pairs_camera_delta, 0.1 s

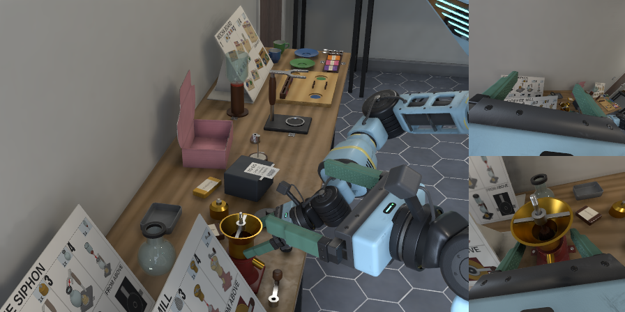R 42 196 1408, -83 40 38, 14 -51 85, 90. L 85 47 702, -76 -25 60, 63 -52 57, 110. Base. Camera 1792, -2 -87 -50

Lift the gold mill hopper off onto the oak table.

R: position x=-17 y=+9 z=+7 rotation rx=-0.1 ry=-0.1 rz=+0.0 | L: position x=+0 y=+0 z=+0 | base forward=+0 left=+0 turn_left=+0.0
